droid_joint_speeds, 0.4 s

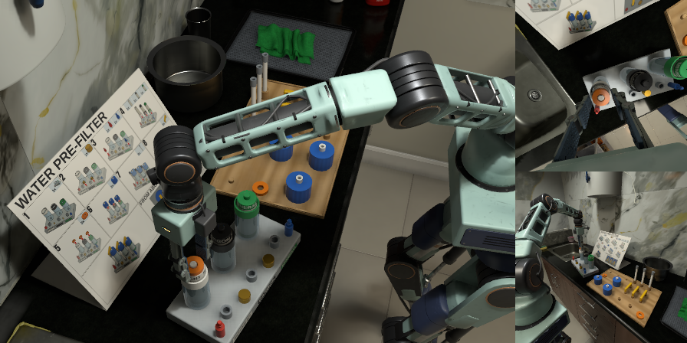R joints -43 53 -27 56 22 75 44, 584 334 173, 0 0 -100, -40 -92 0, 46. Torso joints 406. Base. Camera 370 883 1082, 11 -65 -75, -98 -17 0

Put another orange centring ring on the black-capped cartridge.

[0.00, -0.01, 0.00, -0.02, -0.01, 0.03, 0.00, 0.62, 0.000, 0.000, 0.000, 0.000]
